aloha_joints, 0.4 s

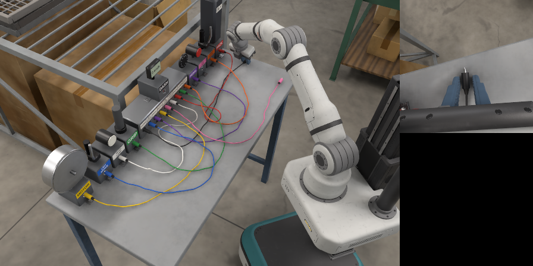R joints 83 52 69 -29 52 83, 56 -720 855, -36 -22 -91, -51 86 0, 22. Torso joints 431. Base. Camera 711 588 1956, -21 -63 -75, -95 31 0
[1.456, 0.913, 1.200, -0.512, 0.907, 1.452, 0.20, 0.431, 0.000, 0.000, 0.000]

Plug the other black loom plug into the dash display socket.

[1.456, 0.914, 1.199, -0.512, 0.907, 1.452, 0.00, 0.431, 0.000, 0.000, 0.001]
